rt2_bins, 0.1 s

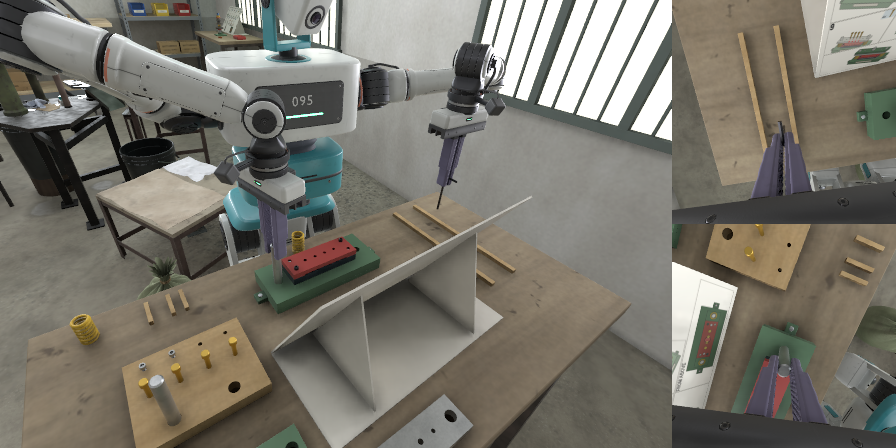R 354 -143 117, 0 0 -100, -94 -34 0, 17. L 330 287 168, 0 0 -100, 9 -100 0, 4. Base. Camera 854 -282 539, -72 39 -58, 45 89 4

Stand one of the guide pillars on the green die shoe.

0 128 128 127 128 128 128 183 128 128 128 128 128 128 255 128 128 128
